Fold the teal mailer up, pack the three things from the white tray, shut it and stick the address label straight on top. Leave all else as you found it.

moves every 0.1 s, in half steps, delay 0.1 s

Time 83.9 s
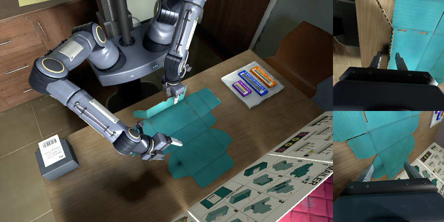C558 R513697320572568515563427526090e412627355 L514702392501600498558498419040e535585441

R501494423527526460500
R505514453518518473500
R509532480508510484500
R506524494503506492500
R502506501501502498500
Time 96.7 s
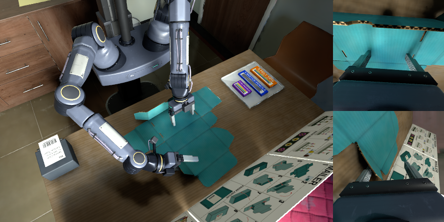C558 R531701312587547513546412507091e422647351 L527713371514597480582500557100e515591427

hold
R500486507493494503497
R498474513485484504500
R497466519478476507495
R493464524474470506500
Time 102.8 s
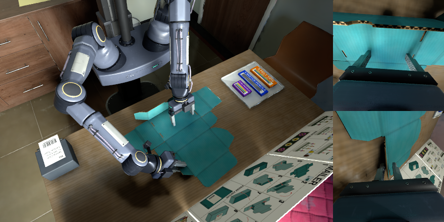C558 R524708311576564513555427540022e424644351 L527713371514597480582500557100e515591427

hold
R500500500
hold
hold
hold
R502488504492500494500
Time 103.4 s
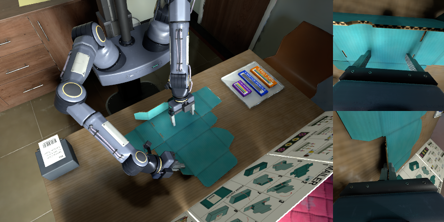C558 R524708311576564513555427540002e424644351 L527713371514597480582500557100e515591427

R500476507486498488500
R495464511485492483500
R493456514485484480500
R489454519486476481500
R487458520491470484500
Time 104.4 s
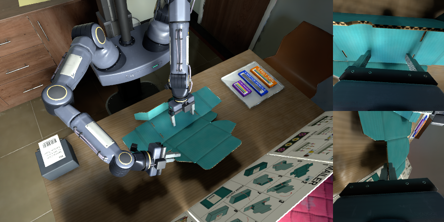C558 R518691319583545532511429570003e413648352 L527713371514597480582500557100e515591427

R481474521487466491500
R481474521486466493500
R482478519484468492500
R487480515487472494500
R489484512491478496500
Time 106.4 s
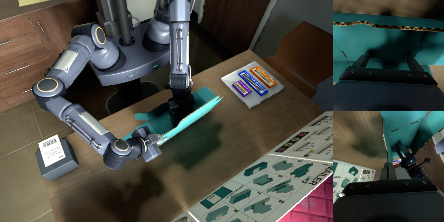C558 R504682334560561551447484583003e408639353 L527713371514597479582501558100e515591427

R483494525472480495500
R493494514482474498500
R503496502494466501500
R511496495501464503500
R511498495501464503500 L500528507
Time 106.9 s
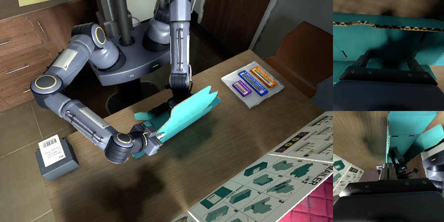C558 R503682336549566557426497568002e413639352 L527712371513597479582501557100e516591427

R511498498499464502500
R510498500499466502500
R509496501501472503500
R509496501501480503500
R506496502501488503500
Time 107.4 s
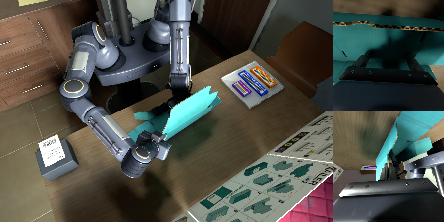C558 R504682335532566569410498544002e433642352 L527712371513597479582501557100e516591427

hold
hold
R498496506501516503500
R493500510499532502513
R491500513501540503500
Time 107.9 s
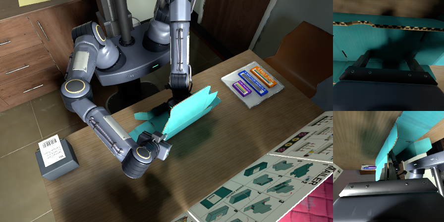C558 R504682335539566564415499553002e424640352 L527713371514597479582501557100e516591427

R493498514501542506500e408490503
R493494517499542504500e412484508
R493494517499538502500
R492500512497528501500
R498504511498516499500
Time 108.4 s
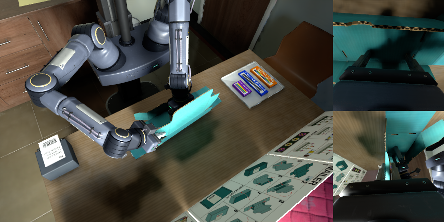C558 R502681339558567546439499579015e403635354 L527713371514597479582500557100e515591427

R505502511498506499500
R513498513498500499500
R520494521497498498497
R525492524497498498500
R526490525495498497500
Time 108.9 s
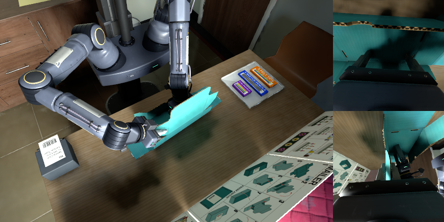C558 R505681342561567543441502581015e402634355 L527713371514597480582500557100e515591427

R525492524495500497500
R524494526
R515496517498498499487
R510496507
R507498504
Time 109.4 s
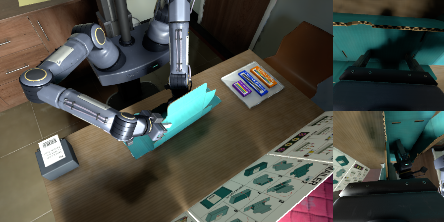C558 R509680346562567541441505581003e403632355 L527713371514597480582500557100e515591427

R508498503
R508498503 L500524507
R508500503 L500522507
L500518507
R506502506
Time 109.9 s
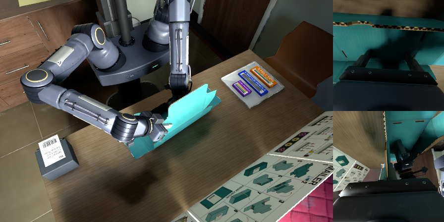C558 R510680345562567541441505580003e404633355 L527713371514597480582500557100e515591427

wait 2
R503502502
R503502499 L502514508502502501460
L502496518499502504460
L510476531494500508460
L529468546481498521500
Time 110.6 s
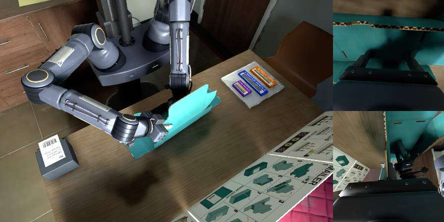C558 R510680344561567541441505580003e404633354 L528712373512597479582502557092e518589430

L545472562473496533460
L548482557473496533460
L543488544478496526460
L539492536482498524460e616526586
L539492536483498525460e613538593
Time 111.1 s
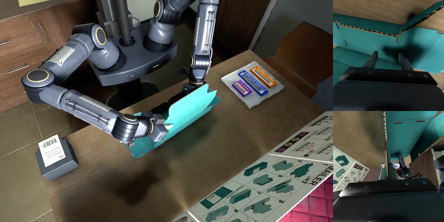C558 R510680345561567541440505580003e404633354 L539706386489591459575534556058e554588454

L542494531484500523460e608552597
L547498527484502523464e597564599
L550500526486502524500e582570597
L560500519485502526500e572580590
L578502502480502533500e569602583
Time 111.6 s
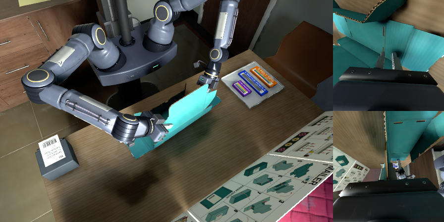C558 R510680345561567541441505580003e404633354 L551705393469579447565558549020e578604480

L587504479480502533500e557610551
L584506448483502525500e542602502
L548508433490500515500e525574466
L485510439
L445508470
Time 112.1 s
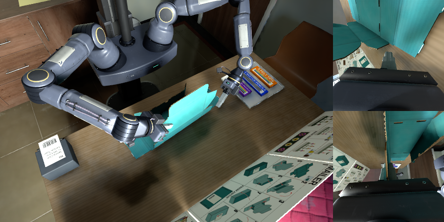C558 R511680345561567541441505580003e404633354 L569707381452563438551577539000e588625480

L434504518499498497500
L438502545500496493500
L433502542501492488500
L425504522501490484500
L422506498502490479500
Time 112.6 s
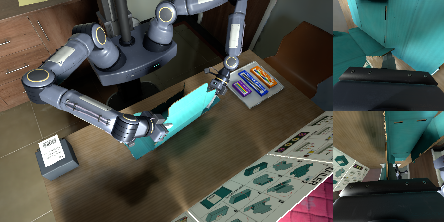C558 R510680345561567542440505580003e404633354 L552708386459566436554573541000e586618482

L430504475503490478500
L441502455505492479500
L460500444506496485500
R500502500498500499500 L474498446507500490500
L488498461
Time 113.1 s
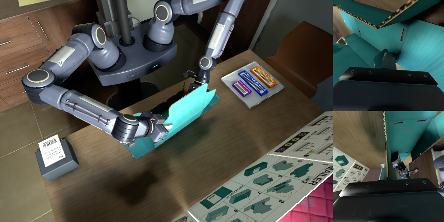C558 R510680345561567542440505580003e404633354 L536709376476573437562562548000e574607458

L497498483501500498500
hold
hold
L488490540500506507500
L482484577502510516500
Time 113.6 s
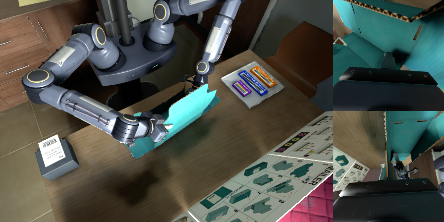C558 R510680345561567542440505580003e404633354 L535709374476574438563561548000e573606458

L507480594508512517500
L534482596513514513500
L551490595512516511500
L553498596514516512500
L540504602514514512500
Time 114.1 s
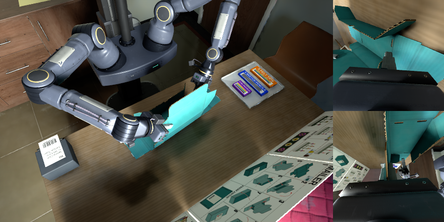C558 R510680345561567542440505580003e404633354 L542705399459575449561564546000e578603483

L517508603512512508500
L483512600510512507500
L453514587510510507500
L435514557
L429512522502502501500
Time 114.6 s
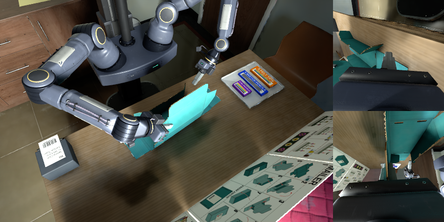C558 R510680345561567542440505580003e404633354 L539708424449577461561564547000e577601495

L432508490
L445502467
L474500460
L507498461
L539498464501500498500
